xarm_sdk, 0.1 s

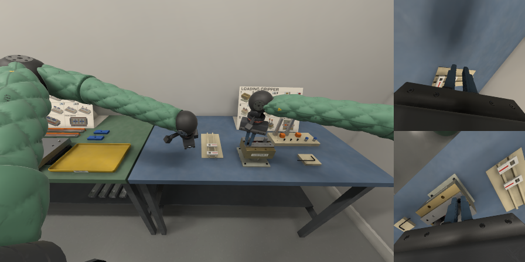R 678 -112 128, 0 0 -100, 18 98 0, 9. L 627 174 114, 49 11 -87, 79 38 49, 15. Base. Camera 148 20 544, 79 19 -58, 23 -97 0
right.set_servo_cartesian([678.1, -112.3, 127.6, 180.0, -0.1, 169.3])
right.set_gripper_position(66)
left.set_servo_cartesian([627.2, 173.9, 114.1, 150.5, 5.5, 112.5])
left.set_gripper_position(120)
base.move(0.0, 0.0, 0.0)

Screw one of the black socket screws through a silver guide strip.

right.set_servo_cartesian([678.4, -112.3, 128.1, 180.1, -0.2, 143.8])
right.set_gripper_position(4)
left.set_servo_cartesian([627.3, 174.0, 114.2, 150.4, 5.5, 112.5])
